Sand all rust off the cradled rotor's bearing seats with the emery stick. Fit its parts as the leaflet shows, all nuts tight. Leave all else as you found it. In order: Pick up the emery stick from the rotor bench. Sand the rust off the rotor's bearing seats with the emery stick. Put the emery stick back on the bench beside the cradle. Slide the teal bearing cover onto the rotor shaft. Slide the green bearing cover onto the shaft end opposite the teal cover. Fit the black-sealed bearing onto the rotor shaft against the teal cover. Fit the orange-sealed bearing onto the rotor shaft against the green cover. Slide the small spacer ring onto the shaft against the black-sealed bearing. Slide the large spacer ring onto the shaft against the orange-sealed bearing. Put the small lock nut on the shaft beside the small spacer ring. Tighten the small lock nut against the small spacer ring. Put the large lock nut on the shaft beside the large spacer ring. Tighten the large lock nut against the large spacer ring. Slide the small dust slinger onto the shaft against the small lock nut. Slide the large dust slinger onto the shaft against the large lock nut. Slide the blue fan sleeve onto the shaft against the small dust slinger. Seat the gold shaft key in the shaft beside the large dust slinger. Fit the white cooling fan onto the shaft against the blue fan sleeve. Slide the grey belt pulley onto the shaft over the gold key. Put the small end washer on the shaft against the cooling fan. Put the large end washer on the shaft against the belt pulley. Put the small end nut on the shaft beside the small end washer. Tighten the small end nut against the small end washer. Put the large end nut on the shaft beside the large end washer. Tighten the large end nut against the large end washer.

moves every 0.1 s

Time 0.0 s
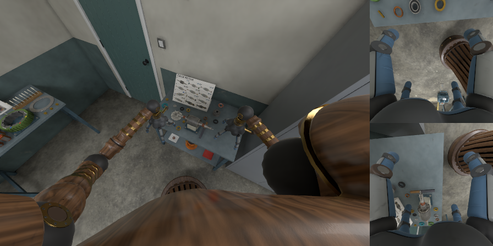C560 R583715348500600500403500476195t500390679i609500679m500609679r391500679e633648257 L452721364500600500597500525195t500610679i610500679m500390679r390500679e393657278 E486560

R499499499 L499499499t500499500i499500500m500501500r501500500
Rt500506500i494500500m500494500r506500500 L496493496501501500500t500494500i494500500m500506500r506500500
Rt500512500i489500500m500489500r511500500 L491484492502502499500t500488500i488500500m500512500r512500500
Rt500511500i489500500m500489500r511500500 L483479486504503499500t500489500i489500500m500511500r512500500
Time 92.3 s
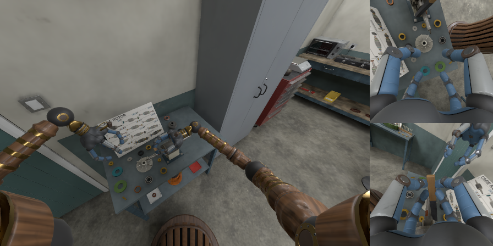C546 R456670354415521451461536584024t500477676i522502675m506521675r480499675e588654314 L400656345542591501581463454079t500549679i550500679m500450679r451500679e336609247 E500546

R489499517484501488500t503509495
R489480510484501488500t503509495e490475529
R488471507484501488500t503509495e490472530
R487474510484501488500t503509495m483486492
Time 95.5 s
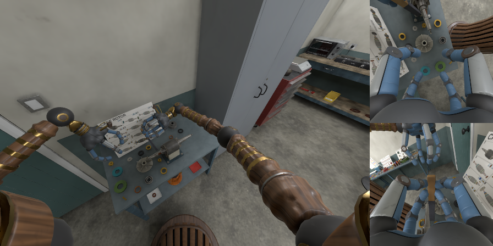C546 R437659375426522437491590542024t500477676i521503675m504521675r479498675e557625341 L401657344542591501581463454079t500549679i550500679m500450679r451500679e336609246 E500546

R523486470508498507500t503509495e543516490
R524486468508498507500t503509495
R524485467508498507500t503509495
R521495472507498506500t503509495
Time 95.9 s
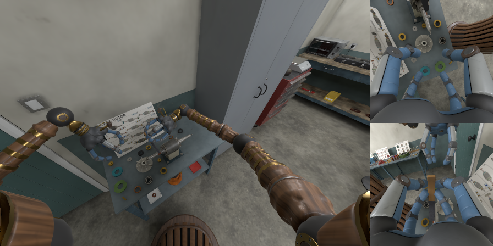C546 R446653363425523438482583553024t500477676i521503675m504521675r479498675e576633336 L401656344542591501581463454079t500549679i550500679m500450679r451500679e336609246 E500546

R517514483t503509495
R508526497t503509495
R496524512t503509495e478497506
R491518517t503509495i485485491e473491511
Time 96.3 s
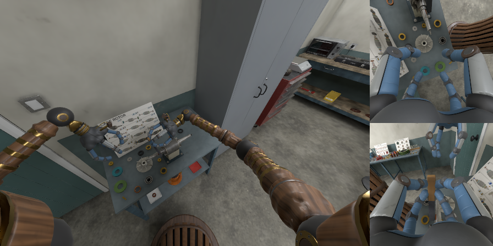C546 R449660361425522438479581555024t500477676i521503675m503521675r479498675e577637333 L400656345542591501581463454079t500549679i550500679m500450679r451500679e336609247 E500546

R496518510t503509495e481496506
R503520501t503509495i487485492m487487492r514516491e491504499
R509523497t503509495m489488493e496507496
R507515497t502509495i488484493r515517491e497504498
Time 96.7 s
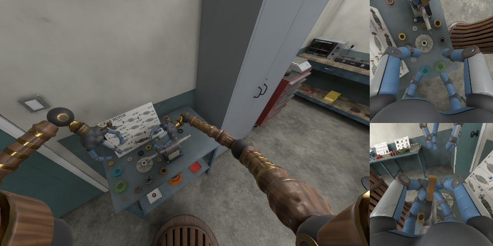C546 R449670364425522437479581554023t500477676i520504674m500520675r477495676e573638333 L401657344542591501581463454079t500549679i550500679m500450679r451500679e336609247 E500546

R499494500t502509495e497496504
R493478503t502509495
R491473504t502509495
R495483501501500501500t502509495
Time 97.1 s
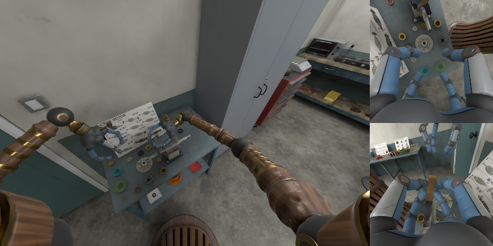C546 R447665365425522438479581554023t500477676i520504675m500520675r477495676e572635335 L400657344542591501581463454079t500549679i550500679m500450679r451500679e336609247 E500546

R503502498t502509495
R509519496501500501500t502509495r516517491
R511526496t502509495
R509516494504500503500t502509495
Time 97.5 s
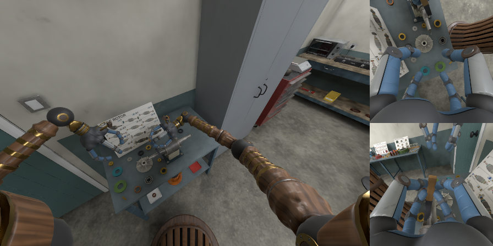C546 R449670364425522438479581555023t500477676i520504675m500520675r477495676e572638333 L401656345542591501581463454079t500549679i550500679m500450679r451500679e336609247 E500546

R506494489510500507500t502509495m490488493e514506493
R505477485515500510500t502509495e523505492
R507472481517500511500t502509495
R511484480517500512500t502509495
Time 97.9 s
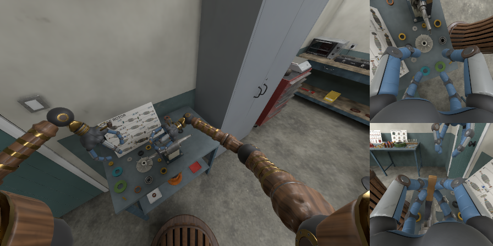C546 R451666360423524441471569566023t500477676i519504675m500520675r477495676e582642327 L401657344542591501581463454079t500549679i550500679m500450679r451500679e336609246 E500546

R515506482517499512500t502509495
R516524485516499512500t502509495
R514532489516499512500t502509495e506524473
R513525488517500512500t502509495e506521474
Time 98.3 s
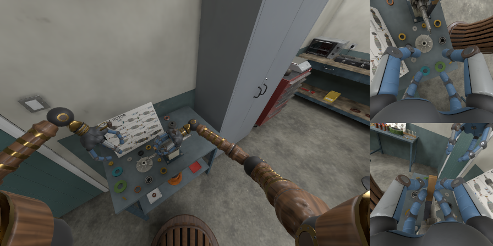C546 R457672353418523447460543581023t500477676i519505675m499520675r477495676e588652316 L400656345542591501581463454079t500549679i550500679m500450679r451500679e336609247 E500546

R512505482517500512500t502509495i489484493m491488492e511519472
R510491481514499509500t502509495r516517490
R505491488508499505500t502509495
Rt502509495m491488493
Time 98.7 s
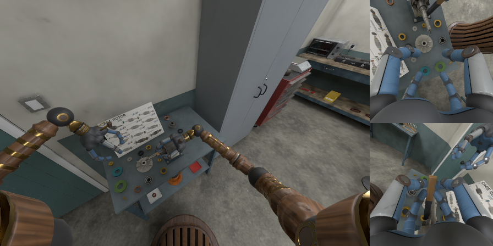C546 R460672347415522451456522587023t500477676i519505674m499520675r477495675e593659306 L400656345542591501581463454079t500549679i550500679m500450679r451500679e336609247 E500546

Rt502509495
R501499500t502509495m492488493
R504498494504500502500t502509495
R510494482510500507500t501509495
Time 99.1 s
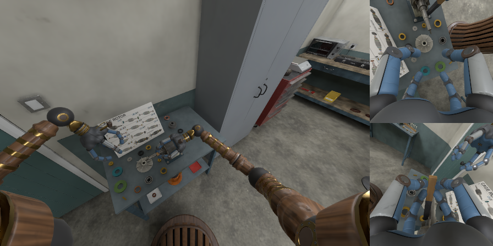C546 R461672347415521451455522587023t500477675i519505674m500520675r477495675e593659305 L400657345542591501581463454079t500549679i550500679m500450679r451500679e336609247 E500546

R510496481512500509500t501509495
R504507495t501509495
R500520507506499504500t501509495
R501531509511499507500t501509495e489505498
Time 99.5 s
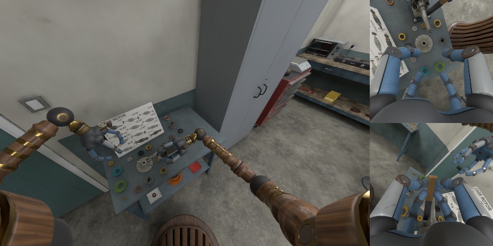C546 R463675344413519454454505589023t500477675i519505674m499520675r477495675e593664299 L400656345542591501581463454079t500549679i550500679m500450679r451500679e335609248 E500546

R505528500515500510500t501509495e493511484
R510512484516500511500t501509496e498517469
R514500473517500511500t501509496e500519459
R514498470516500511500t501509495m493488493e499518457
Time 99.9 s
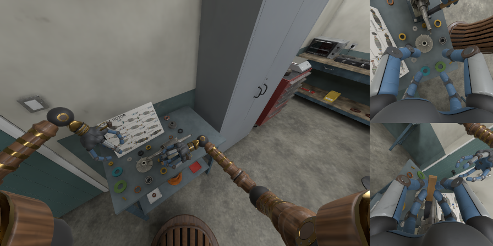C546 R466682339411515458456479587023t500477676i519505674m500520675r477495675e592671284 L400657344542591501581463454079t500549679i550500679m500450679r451500679e336609247 E500546

R512504476515500510500
R505517492515499510500
R499528508516499511500
R494531517517499511500
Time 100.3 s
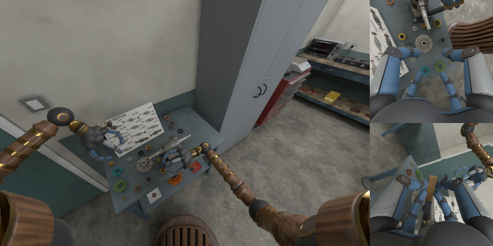C546 R468689336408510461461454580023t500477675i519505674m500520675r477495675e588676275 L400656345542591501581463454079t500549679i550500679m500450679r451500679e336609248 E500546

R495527516517499511500
R502521498517500511500
R510513481516501510500
R511504475510501506500
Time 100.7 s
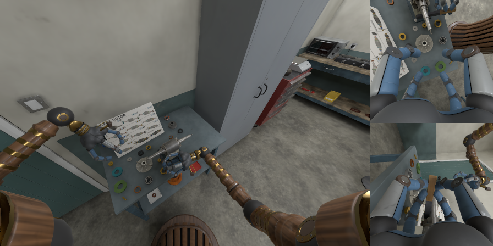C546 R468699337408504462469433568023t500477676i520505674m500520675r478495675e582678271 L400657345542591501581463454079t500549679i550500679m500450679r451500679e336609246 E500546

R509497478
R506496486e499503487
R501499500e509496510
R496501511e513492527
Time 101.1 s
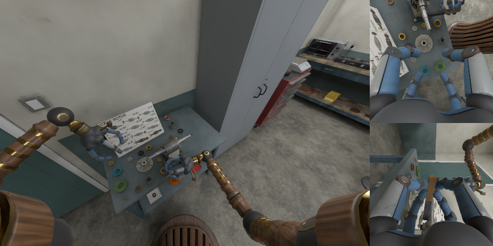C546 R471699332407503463472429565023t500477675i520505674m500520675r478495675e581679266 L400656345542591501581463454079t500549679i550500679m500450679r451500679e336609248 E500546

R493501518e515488536
R491501521e511487539
R494500514e506491526
R503498494502501501500m494488494e506500497
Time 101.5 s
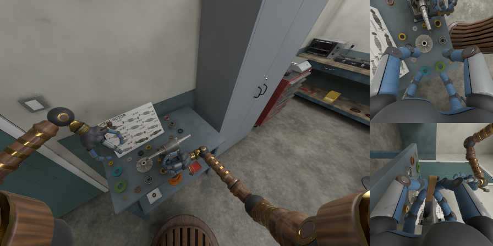C546 R467700339408503461471429564023t500477675i520505674m500520675r478495675e585674280 L400657345542591501581463454079t500549679i550500679m500450679r451500679e336609247 E500546

R511495478e506507474
R513493472e506507470
R510500477e507503481
R506516487e504500497
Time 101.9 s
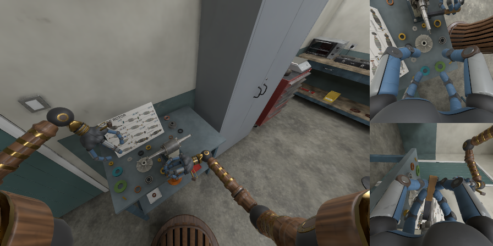C546 R471699331407503463472428564023t500477675i520505674m500520675r478495675e589677269 L400656345542591501581463454079t500549679i550500679m500450679r451500679e336609248 E500546

R506522490e510496505
R510512480e524493501
R512502475e530492495
R509499483i487485492m490487492e518495497
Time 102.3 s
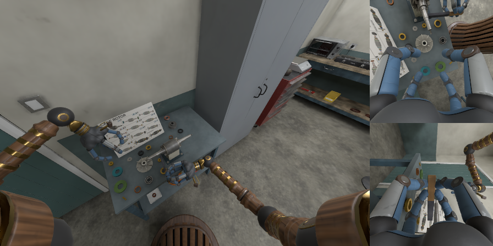C546 R474705324407503463472428564023t500477676i521503675m503520675r479497675e598674267 L400657345542591501581463454079t500549679i550500679m500450679r451500679e336609247 E500546

Re504498502
hold
hold
hold
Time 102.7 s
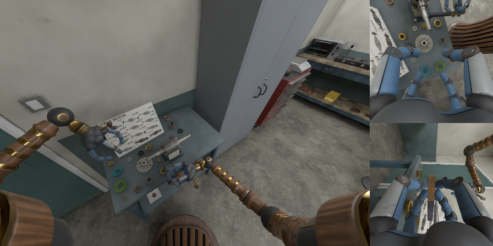C546 R475705322407503462472428563024t500477676i521503675m503520675r479497675e599674268 L400657345542591501581463454079t500549679i550500679m500450679r451500679e336609247 E500546

hold
R501499499
R501499500500500500500m489487492r514515492
hold
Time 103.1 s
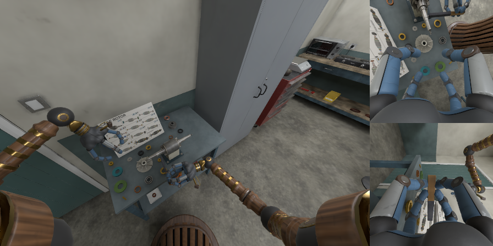C546 R475705323407503462472428563024t500477676i521503675m503520675r479497675e599674268 L400657345542591501581463454079t500549679i550500679m500450679r451500679e336609247 E500546

hold
hold
R505490496498502498500
R509480494495504496500t501509495m488487492
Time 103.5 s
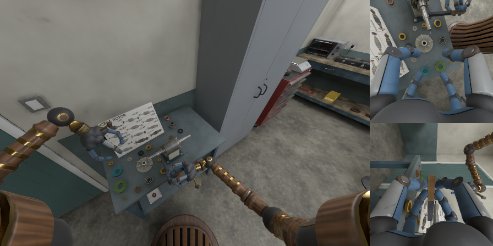C546 R476702322407504464471430566024t500477676i521503675m503521675r479497675e601674267 L400657345542591501581463454079t500549679i550500679m500450679r451500679e336609247 E500546

R514476493492507493500
R516476492490509492500
R517477493489510492500
R517480495488510493500
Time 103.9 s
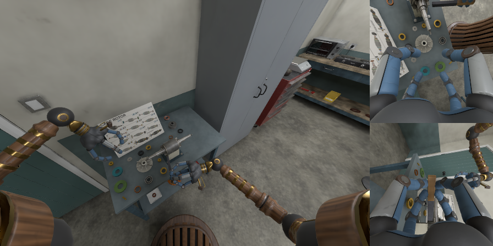C546 R482693320404512476474445579024t500477675i521503675m503521675r479497675e616668260 L400657345542591501581463454079t500549679i550500679m500450679r451500679e335609248 E500546

R516483500487511494500
R515484505487511494500
R514486511488510493500i487485493m487486492
R513489517488509492500
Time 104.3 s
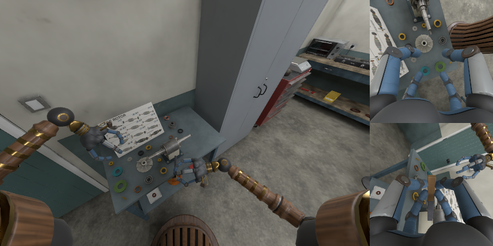C546 R488687324403520489482465592024t500477676i521503675m503521675r479497675e627661257 L400657345542591501581463454079t500549679i550500679m500450679r451500679e335609248 E500546

R513490522487509492500
R513491526487510492500
R512493529488510492500e516481527
R511494532488510491500e514479531
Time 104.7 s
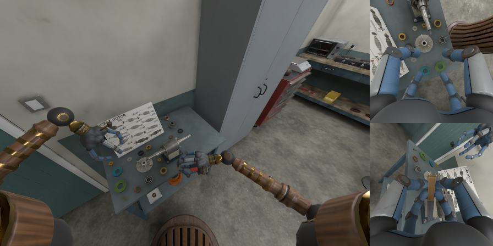C546 R493684337405532498493485599024t500477676i521503675m502521675r479497675e635653266 L400656345542591501581463454079t500549679i550500679m500450679r451500679e335609248 E500546

R511494535488510491500e511479533
R511495537489511491500e509478534
R511496539489511491500t501509495m486486491e507477535
R510496540489512492500e504477536
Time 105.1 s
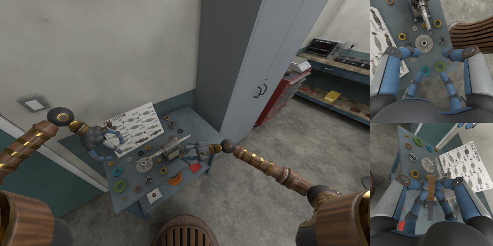C546 R497683354411545505507503600024t500477675i521503675m502521675r479497675e639643281 L400657345542591501581463454079t500549679i550500679m500450679r451500679e335609247 E500546

R510497541490512492500
R510497542490512491500
R509497544490512491500
R509498544491513491500e493475538
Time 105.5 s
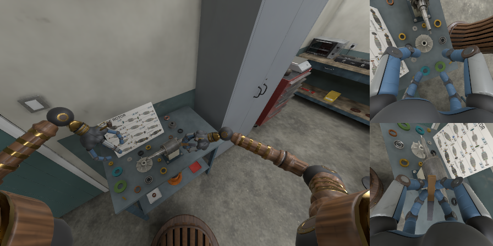C546 R501682374419558512526517595024t500477676i521503675m502521675r479497675e638633297 L400656345542591501581463454079t500549679i550500679m500450679r451500679e335609247 E500546

R508499543491514491500e492475536
R508499542491514492500e489477535
R507500540491514492500e486479533
R506501538492514492500e484480532
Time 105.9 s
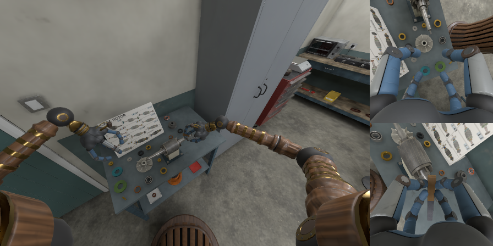C546 R504683392430570518547526584024t500477676i521503675m502521675r479497675e634623312 L400657345542591501581463454079t500549679i550500679m500450679r451500679e335609247 E500546

R505501535492514492500
R505502533492514492500
R503502532492515492500
R502504529492515492500e476483528
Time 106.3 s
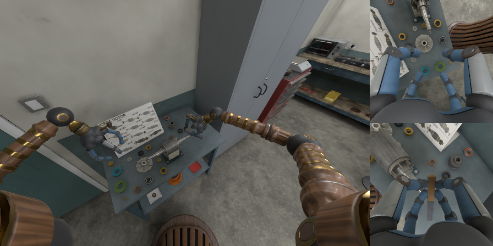C546 R505684406442578521564529571024t500477676i521503675m502521675r479497675e626615324 L400656345542591501581463454079t500549679i550500679m500450679r451500679e335609247 E500546

R501505526492515492500e474483528
R499506523492514492500e472486526
R497507519492514492500e470489524
R496508516492515492500e469488523
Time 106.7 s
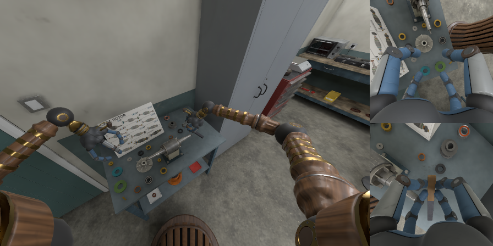C546 R505688418458588521583528548024t500477676i521503675m502521675r479497675e614609334 L400657344542591501581463454079t500549679i550500679m500450679r451500679e335609246 E500546

R494509512492515492500
R492510508492514492500
R490512503492513492500
R488513499491513491500
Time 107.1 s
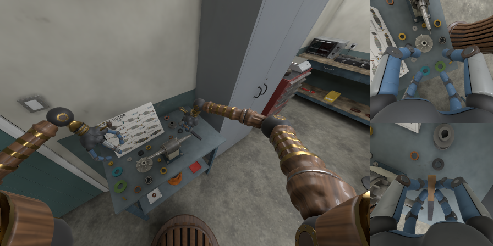C546 R501694421473595516594523526024t500477676i521503675m502521675r479497675e601606342 L400656344542591501581463454079t500549679i550500679m500450679r451500679e336609246 E500546

R486514495491513491500
R485516493491513491500
R485519493492513491500
R485521493492514491500e450501510
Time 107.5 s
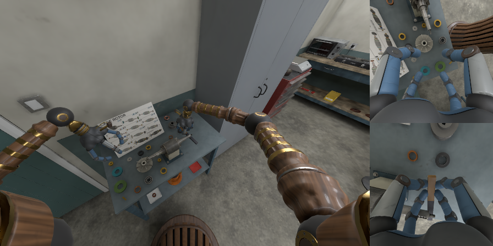C546 R496701419486599508599513507024t500477676i521503675m502521675r479497675e584606347 L400656344542591501581463454079t500549679i550500679m500450679r451500679e336609246 E500546

R486526493493514490500
R487530494494512490500
R490529494496508494500
R496523496498504497500
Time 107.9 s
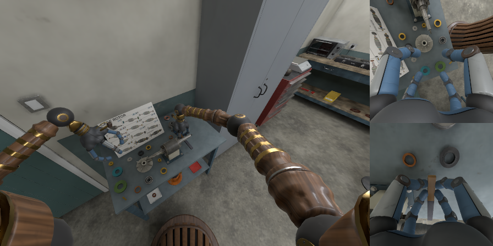C546 R491715416500600499599500488024t500477676i521503675m502521675r479497675e564610348 L401657344542591501581463454079t500549679i550500679m500450679r451500679e336609246 E500546

R501512498
hold
R501498499501500500500
hold
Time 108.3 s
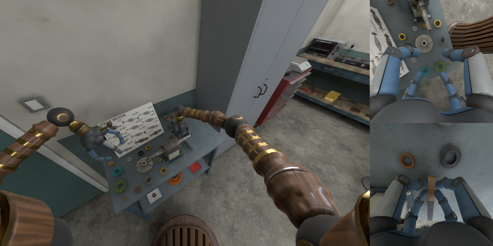C546 R490717416501600499599499487024t500477676i521503675m502521675r479497675e561611348 L401657344542591501581463454079t500549679i550500679m500450679r451500679e336609246 E500546

R500500499
R501506499
R501513499
R501513499
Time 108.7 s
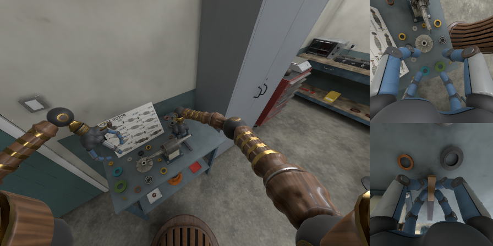C546 R490720416501600499599499487024t500477676i521503675m502521675r479497675e560613347 L401657344542591501581463454079t500549679i550500679m500450679r451500679e336609246 E500546

R501509498
R502505498
R501503499e492499500
hold
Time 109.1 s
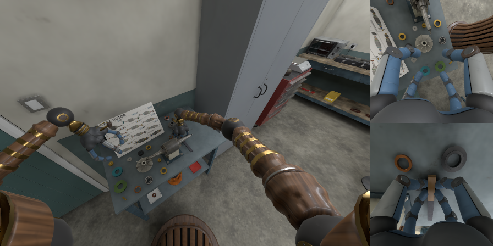C546 R490723416501600499599499488024t500477676i521503675m502521675r479497675e558614347 L401656344542591501581463454079t500549679i550500679m500450679r451500679e336609246 E500546

Rt501509496i486485492
hold
hold
hold
Rt501509495
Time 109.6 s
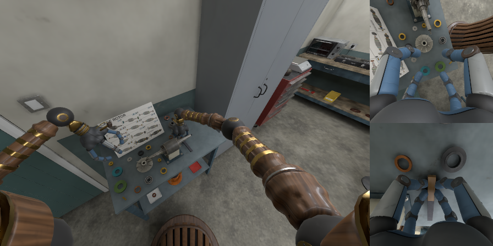C546 R490723416501600499599499487024t500477676i521503675m502521675r478497675e558614347 L401656344542591501581463454079t500549679i550500679m500450679r451500679e336609246 E500546

R501498497
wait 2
R501499499
hold
Rt501507496i489493494m495489494r511506494
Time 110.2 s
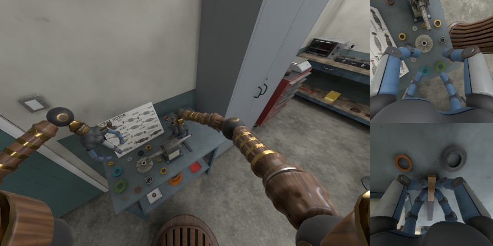C546 R490723416501600499599499488024t500477676i521503675m502521675r478497675e558614347 L401656344542591501581463454079t500549679i550500679m500450679r451500679e336609246 E500546

Rt500502499i496496498m496496498r504504498
Rt500499500i501500500m500501500r499500500
Rt500499500i501499500
Rt500498500i502499500m499502500r498501500
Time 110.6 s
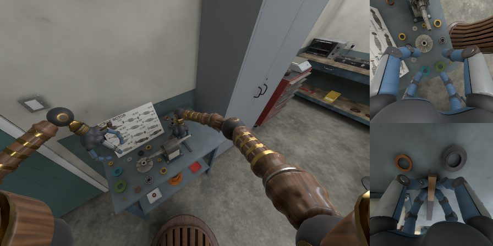C546 R490723416501600499599499487026t500476676i522505675m503522675r478496675e558614347 L401656344542591501581463454079t500549679i550500679m500450679r451500679e336609246 E500546

Rt500498500i502498500m499502500r497502500
Rt500497500i503498500m499503500r497502500
Rr497501500
Rr498501500
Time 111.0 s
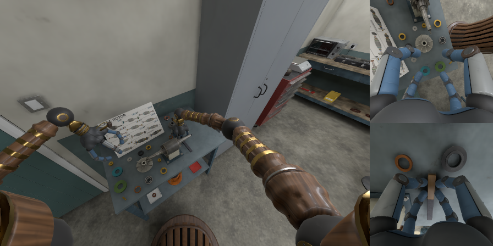C546 R490723416501600499599499487033t500472676i525503676m502525675r474497675e558614347 L401656344542591501581463454079t500549679i550500679m500450679r451500679e336609246 E500546

Ri503499501m499503501r498501501
Rt500497501i505498502m498505502r496502502
Rt500496502i506498503m498506503r495502503
R501497499t500496502i505498502m499505502
